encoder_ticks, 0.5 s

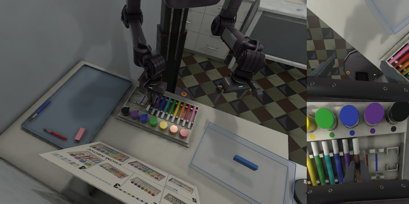R joints -24 3 2 117 -29 -89 -116, 337 -221 38, 7 -5 -100, -58 -81 0, 11. L joints 1 -7 -12 103 -22 -106 33, 433 95 98, 0 0 -100, 0 -100 0, 110. Torso joints 828. Base. Camera 780 -326 670, -56 14 -82, 22 98 2
1777,2082,2071,3383,1717,1035,732,11,2062,1974,1915,3217,1795,838,2427,110,828,0,0,2048

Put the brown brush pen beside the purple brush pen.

1809,2007,2131,3342,1698,1004,664,0,2062,1974,1915,3217,1795,838,2427,110,828,0,0,2048
